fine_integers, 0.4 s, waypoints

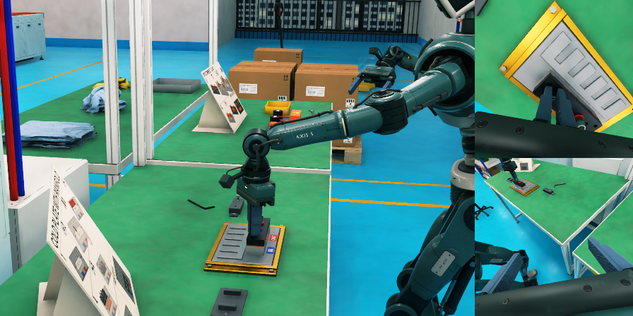R 365 -287 270, 29 77 -57, 94 -35 0, 110. L 422 634 72, 1 0 -100, 73 -69 1, 8. Base. Camera -86 1964 626, 37 -89 -26, -92 -39 2
36509,-28689,26999,-19706,-13636,-10293,11000,42222,63424,7233,28794,12432,63,843,0,0,0

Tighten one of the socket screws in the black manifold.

36493,-28700,27001,-19705,-13628,-10288,11000,41622,63591,7213,21736,22654,12,2343,4,10,0
